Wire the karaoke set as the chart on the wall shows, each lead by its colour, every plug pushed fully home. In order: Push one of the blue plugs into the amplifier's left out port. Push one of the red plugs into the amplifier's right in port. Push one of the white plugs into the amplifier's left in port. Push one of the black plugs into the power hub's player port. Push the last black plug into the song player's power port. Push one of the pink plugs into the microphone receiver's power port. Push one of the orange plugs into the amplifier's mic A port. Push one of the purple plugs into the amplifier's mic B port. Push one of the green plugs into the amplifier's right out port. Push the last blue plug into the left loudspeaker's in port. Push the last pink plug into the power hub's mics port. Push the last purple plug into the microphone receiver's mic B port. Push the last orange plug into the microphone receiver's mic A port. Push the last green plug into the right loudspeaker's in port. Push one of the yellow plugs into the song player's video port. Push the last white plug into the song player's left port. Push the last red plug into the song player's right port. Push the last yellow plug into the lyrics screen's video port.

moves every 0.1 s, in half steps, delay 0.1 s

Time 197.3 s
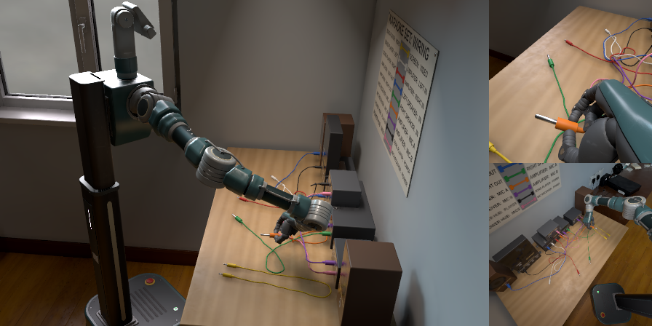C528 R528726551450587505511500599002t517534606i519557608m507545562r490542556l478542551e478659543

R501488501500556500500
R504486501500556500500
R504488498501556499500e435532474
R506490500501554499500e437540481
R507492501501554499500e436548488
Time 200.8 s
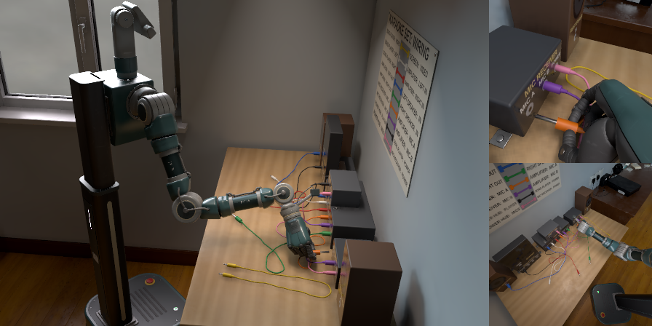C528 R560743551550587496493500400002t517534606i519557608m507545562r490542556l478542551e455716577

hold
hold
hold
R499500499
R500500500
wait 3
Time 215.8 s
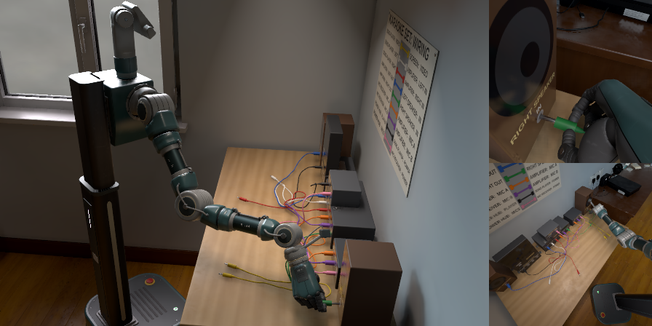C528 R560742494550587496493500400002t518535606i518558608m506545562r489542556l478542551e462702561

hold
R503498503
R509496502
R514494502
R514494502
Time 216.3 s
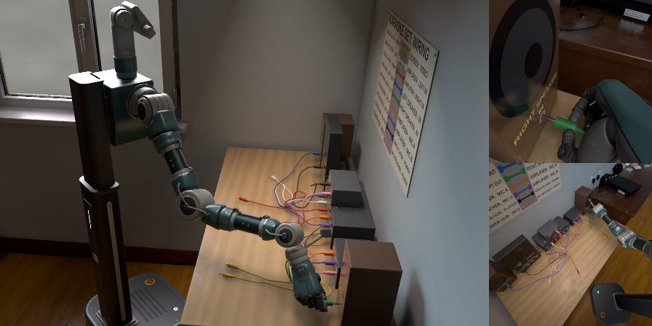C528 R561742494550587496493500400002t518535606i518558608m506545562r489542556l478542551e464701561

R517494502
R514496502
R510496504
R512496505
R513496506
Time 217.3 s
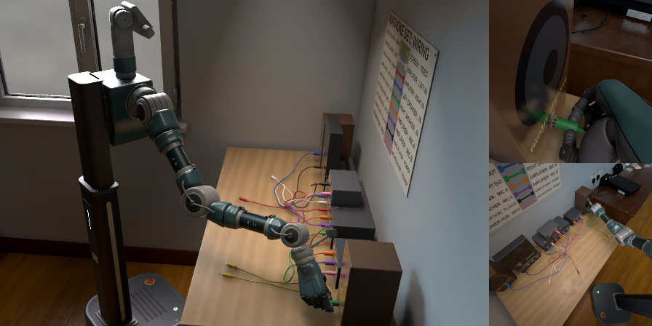C528 R566742494552586496492500400002t517535605i519558608m506545562r490543556l478542551e469698561

R517492505
hold
hold
hold
R504496504t502509496i502489494
R494496503t501500500i500499500
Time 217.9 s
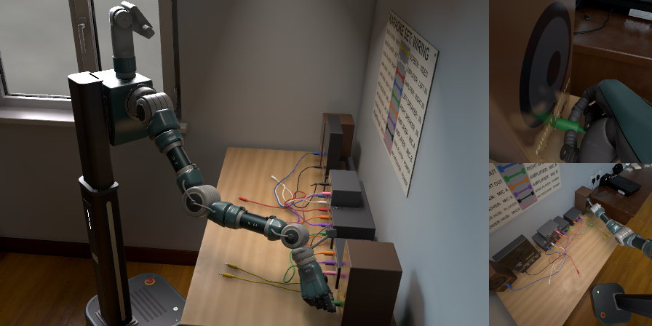C528 R566742494554584496492500400002t516535605i519559608m506545562r490543556l478542551e468699562

R494498503t500499500i500501500
R496496504t500498500i500501500
R490486505t499497501i500501500
R481472507500496500500t500497500i500501499
R460456515500480500500t500495500i499506499m500499504r500498503l501498502
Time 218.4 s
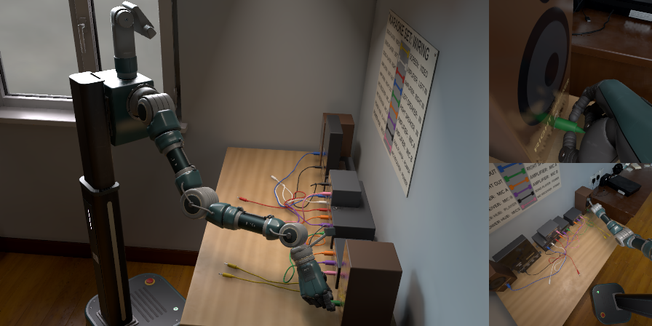C528 R565739495555584496494500400006t516532606i518561608m506545562r490543556l478542551e465701561

R439446523500462500500t501496500m500498507r500499503l500499503e410518465
R429448531499450501500i499504500m500499509r500498507l501498505
R431458535499444501500l500499503
R434470537501444501500m500500505r500500504
R435478539501444501500r500500502l500500502
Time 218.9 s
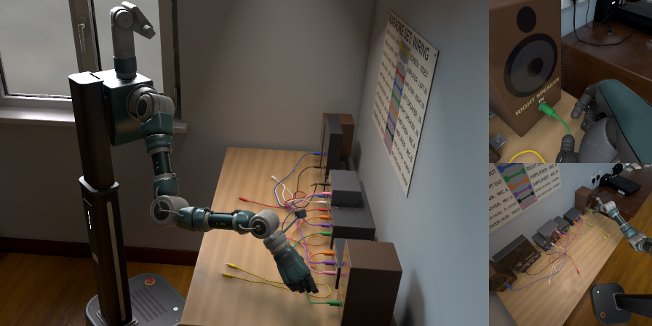C528 R548728503550585518534500406012t517528606i517567608m506543572r490541564l478540556e440704552

R434482540500444500500m500500502r500500502
R436486542499442501500
R436490542499444501500l501500502
R437494543500444500500
R440498543500444500500
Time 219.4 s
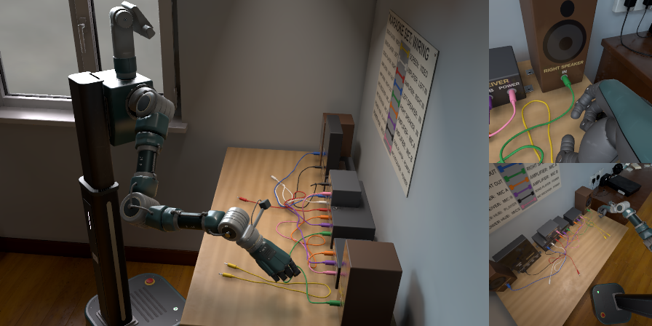C528 R530725514534585539575500434012t517528606i517567608m506543574r490541566l479540559e421698546

R441500544500444500500l500499501
R441504544500444500500
R441506544500444500500
R443510543500444500500
R443512543500444500500
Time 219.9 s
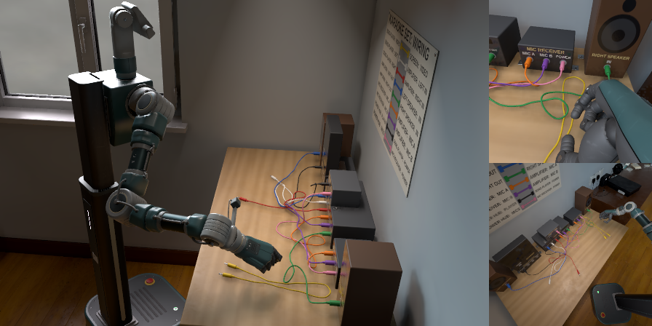C528 R514726525512586550598499478012t517528606i517567608m506543574r490541566l478539560e413695545

R446516542500444500500
R448520542499444501500
R450524541499444501500
R453528541499444501500
R457536536500444500500
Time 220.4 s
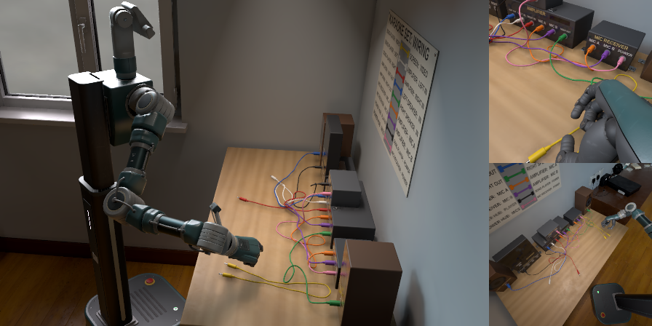C528 R499732535486586548596500528012t517528606i517567608m506543574r490541566l478539560e413694544

R462542533500448500500
R473544524500462500500
R484542515499478501500
R492526509
R497510506
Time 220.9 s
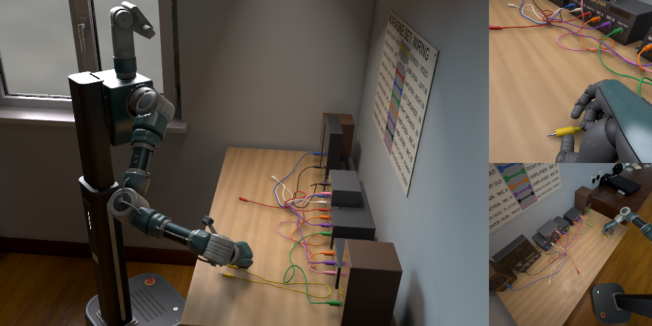C528 R492742540473586542584500554012t517528606i517567608m506543574r490541566l478539560e416694544

hold
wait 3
R503498503
hold
hold
R500500503
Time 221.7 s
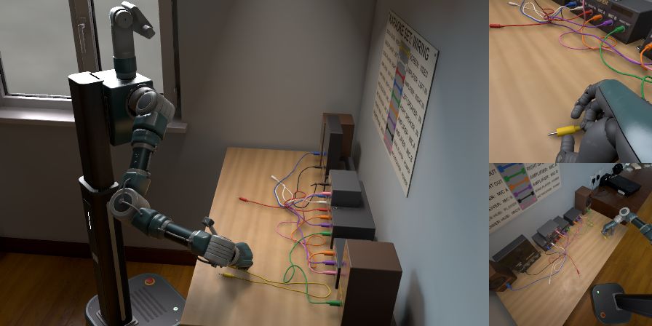C528 R493742540473586542584500554012t517528606i517567608m506543574r490541566l478539560e417695544

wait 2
R502512510500482500500
R505524515500466500500
R505530512500472500500
R502528507499486499500
R497524506
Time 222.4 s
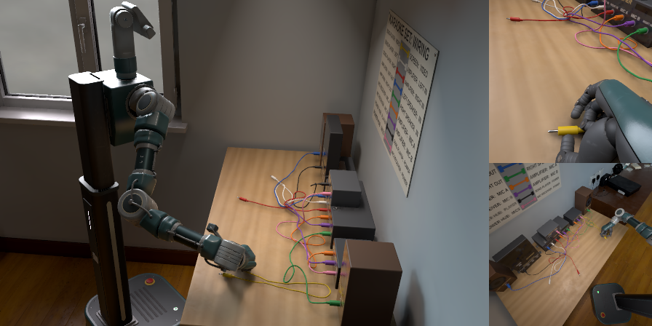C528 R493748542466586537573500568012t517528606i517567608m506543574r490541566l478539560e423695543

R499518504
R499512501
hold
hold
R500500503t500500501i500499500
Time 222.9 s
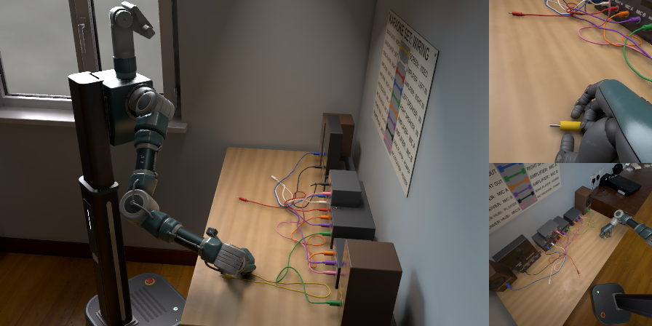C528 R493750542466587537573499568012t518528606i517567608m506543574r490541566l478539560e424695544

Rt500504501i500495500
hold
Rt500504500i501495500
R500500503i501495500
Rt499502500i500495500
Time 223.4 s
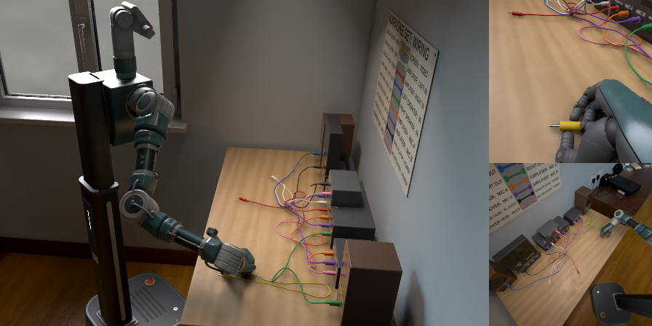C528 R493750542466587536573500568005t518532606i518561608m506543574r490541566l478539560e424695543

Rt499502500i500495500
Ri500500499
Rt500507497i501492496m500500499r500500499l501501499
R500496503t501515492i503485491m500500497r500500497l501500497
R499488504t502520488i504481488l501500497
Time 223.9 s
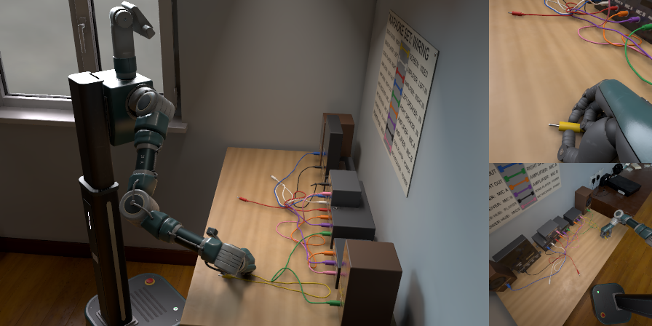C528 R493750542466587537573500568000t518534606i519556607m506543573r490541564l479539558e424695543

R502470513499504501500t502516491i503486492m500500497r500500497l501500497
R513440533497516503500t501511495i502490495m500500497r500500497l501501497
R523420558497532506500t501508496i502492496m500500497
R531424582496544507500t500509495i500491495m500500497r500500497l500500498
R538440596496550510500t501511493i498489494m500500497l500500498
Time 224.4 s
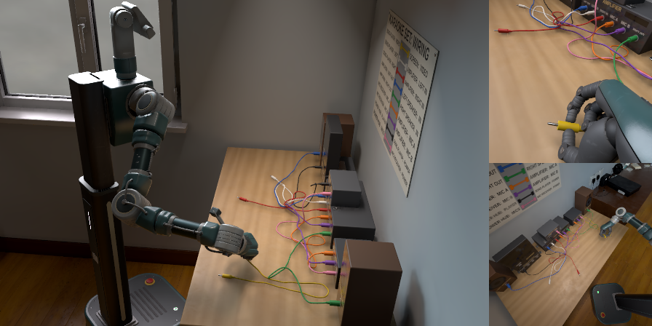C528 R498736553471587540585504552000t518535606i520556607m506543568r490540560l479540554e416696545

R542454603496552510500t502513492i501487493m500500497r500501497l500500498
R545462605498552509500t502516491i501485491m500500497l500501498
R545470608499550510500t503518489i499485490r500501498
R547476609500548508500t503520487i502483487m500501498r500501499l500501499
R548480611500548508500r500501499l500501499
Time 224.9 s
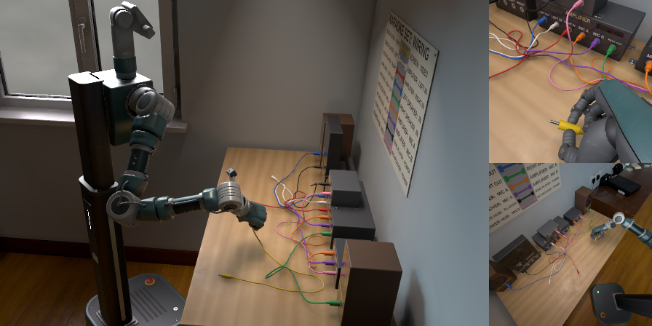C528 R509726580483586548599513510000t518535606i519555607m506544564r490542557l478541551e414701550

R550484612502548510500m500501499
R550486612502548510500m500501499r499501499
R550490609502548510500
R550492609503548508500
R550496609503548508500
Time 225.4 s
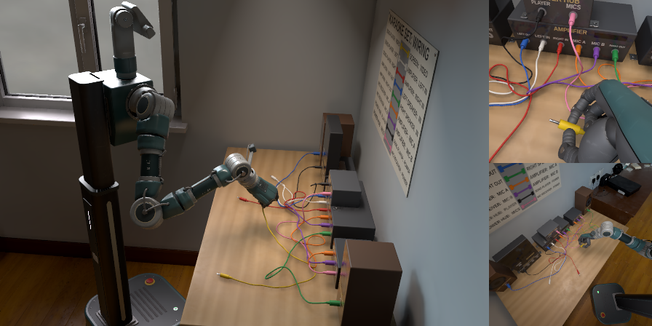C528 R523723609498584554592522469000t518535606i519555607m506545562r489543556l478542551e431711560

R550498609503548508500
R551500608505546507500
R552502606506546508500
R552504606506546508500
R552508606507546507500
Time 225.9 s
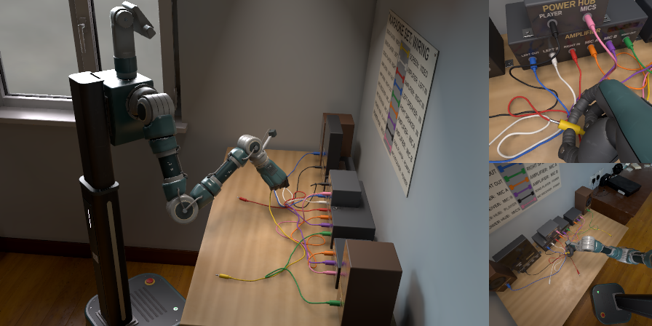C528 R537724638515583554570530435000t518535606i519555607m506545562r489543556l478542551e454719586

R552510606506546505500t502516490i503484489
R552512606507546504500t501512493i502488492m500500499r500501499l500501499
R554514605509546505500l500501500
R555518603510546504500t502515491i503486490m501500500e551468608
R559522602509548502500t502517490i503484489m500500501e566452579
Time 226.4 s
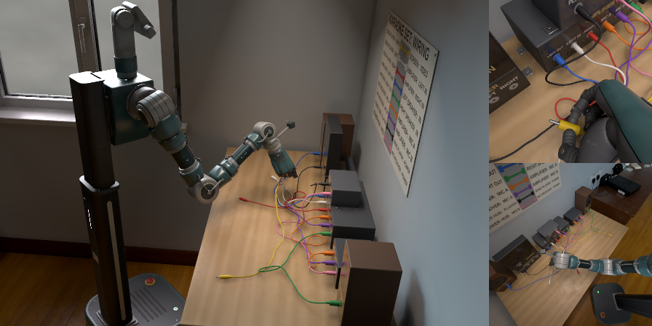C528 R553728666533580550536539415000t518535606i519555607m507545562r490543555l478542550e467717619

R562528596509550502500t502519488i504483487e572442570
R561532587510548501500i504482487l501499500e564436579
R559536575510544501500e547434583
R556540561510540501500
R549542544508528500500
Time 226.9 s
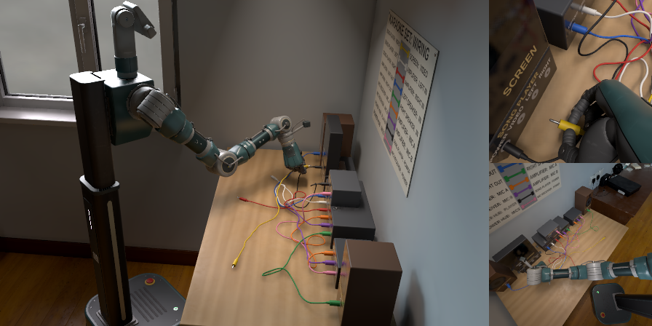C528 R570737687551577538499545411000t518535606i519555607m506545563r490543555l478542550e482700641

R540540525
R523530507503504500500
R507514501
hold
Rt501515491i503486490
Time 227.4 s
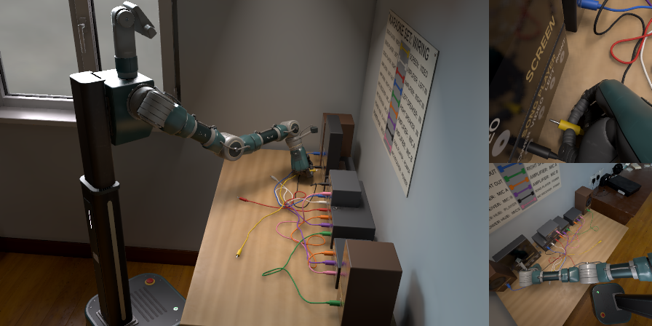C528 R576743691553576537493547412000t518535606i519555607m506545563r490543555l478542550e486692647

Rt500510494i502489493m500500499l500501499
Rt500508496i502492495l500501500
hold
R494500495
hold
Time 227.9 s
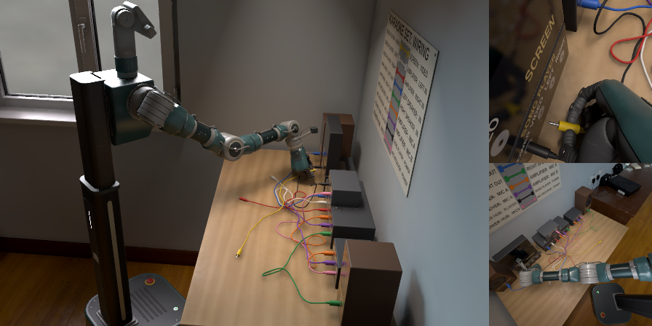C528 R576743691553576537493547412001t517535606i521555607m506545562r490543555l478543550e485693646

R494498497
hold
hold
R503502500500510503500
R506504500500522506500
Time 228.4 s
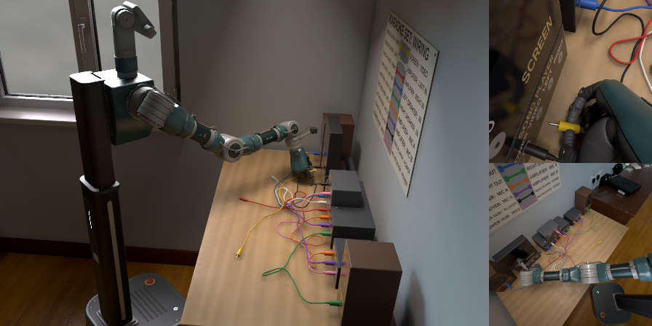C528 R576743690553577535491547412001t517535606i521555607m506545562r490543555l478543550e486691647

R507502501500524506500t501510495i499491494m500500501r500500501l501499501
R506504500499522504500t501509496i499492495
R503500497499518504500
R497496497t502511495i502489494
Rt502513493i503488492
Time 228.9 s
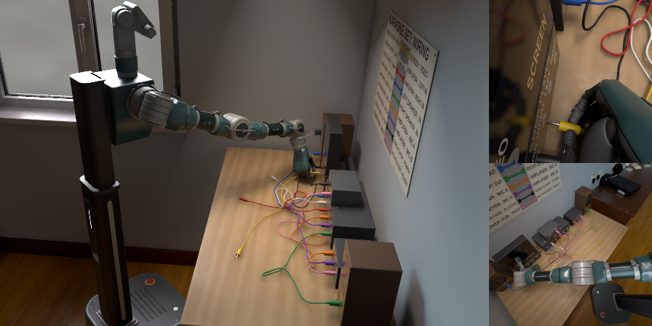C528 R579744690556579526474546415001t517535606i520556607m506545563r490543556l478542551e492673656

Rt502512493r500500499
Rt501509495i499492495l500500499
Rt502508496
hold
hold
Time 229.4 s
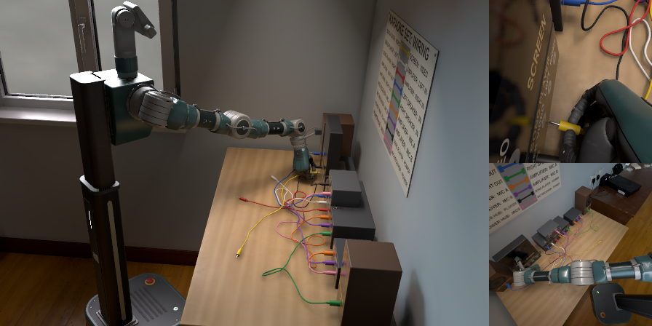C528 R578745690555579526474546415001t517535606i519555607m506545563r490543555l478542550e492673656

hold
R496494496500494497500
R497490494500490494500
R497492492t501510495i502491494l500500501
R501492496t501509496i502491495
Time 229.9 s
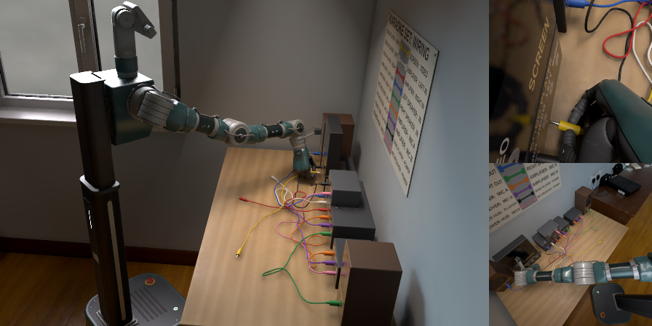C528 R579744689556578528479546414001t518535606i519555607m506545563r490543555l478542550e490681652

R503494497
R504492496l501500500
R503492494i501492495
R503490494
R500490494t501511494i501490493
